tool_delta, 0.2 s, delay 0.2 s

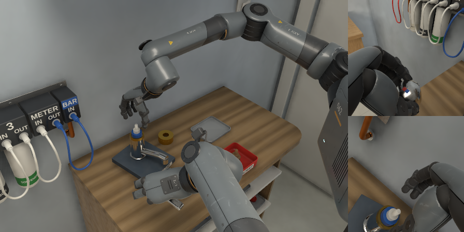R -107 614 779, 1 100 -1, -74 1 67, 62, tips 17 7 124, 27 85 125, 6 86 125, -16 86 121. L -41 613 511, -22 81 54, 92 -1 38, 32, tips 16 -22 123, 26 -71 124, 6 -70 125, -14 -43 57. Base. Camera 796, 1 61 79, 100 -2 0

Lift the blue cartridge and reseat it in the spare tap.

R499501502500500500496t500502500i500497500m500497500r500497500 L500501500500500500485t507455480i498526491m500523490r500500500 B500500500
